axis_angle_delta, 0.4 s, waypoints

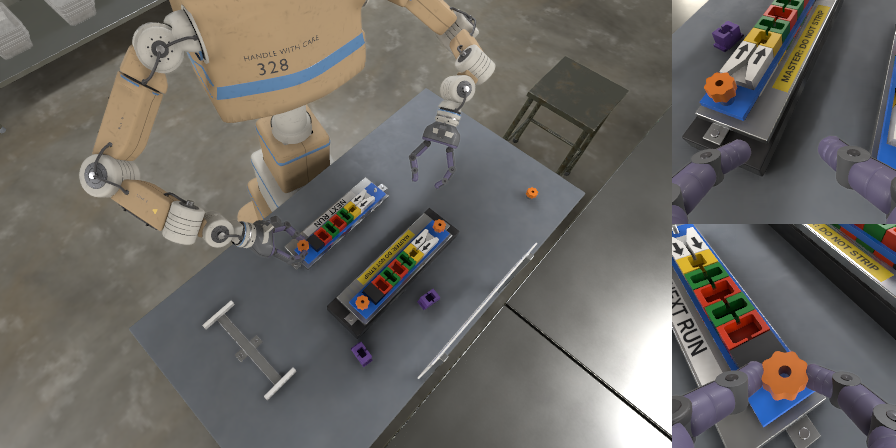R 403 -168 70, 26 73 -63, 94 -33 0, 21, tips 0 -19 145, 0 19 145. L 419 197 125, 49 -59 -64, -77 -64 0, 44, tips 0 31 146, 0 -30 147. Base. Camera 862 -329 1062, -42 24 -88, 49 87 0

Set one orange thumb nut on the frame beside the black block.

right position: 0.0 0.2 -0.6; rotation: -0.99 -0.17 0.00 0.7; gripper: 0.6; thumb: 0.0 3.0 -1.6; index: 0.0 -4.3 -2.7
left position: 0.0 0.0 0.0; gripper: 4.4; thumb: 0.0 0.0 0.0; index: 0.0 0.0 0.0
base: 0.0 0.0 0.0
